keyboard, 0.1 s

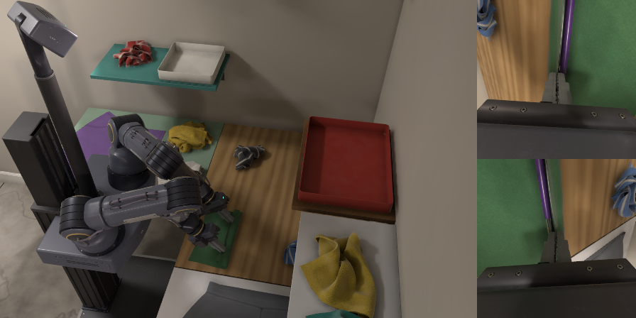R -92 1372 935, 61 78 -10, 76 -62 -18, 2. L -62 1373 1071, 60 78 -17, -76 62 18, 2. Base. Camera 2154, -1 70 72, 100 2 0

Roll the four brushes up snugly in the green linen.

R> f2 l1 L> a1 f1 l1 z2
